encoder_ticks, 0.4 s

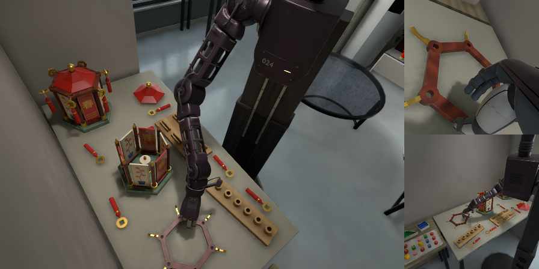R joints 30 16 -69 64 10 -35 45, 482 -14 48, 0 0 -100, 92 38 0, 33, tips 12 17 105, 20 62 105, 5 62 105, -8 34 55, -18 33 50. Torso joints 882. Base. Camera 764 79 910, -57 -24 -78, -53 84 12
2393,2231,1257,2771,2165,1653,2555,33,12,17,105,20,62,105,5,62,105,-8,34,55,-18,33,50,882,0,0,2048

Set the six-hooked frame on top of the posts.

2391,2222,1259,2749,2160,1666,2554,33,12,17,105,20,62,105,5,62,105,-8,34,55,-18,33,50,882,0,0,2048
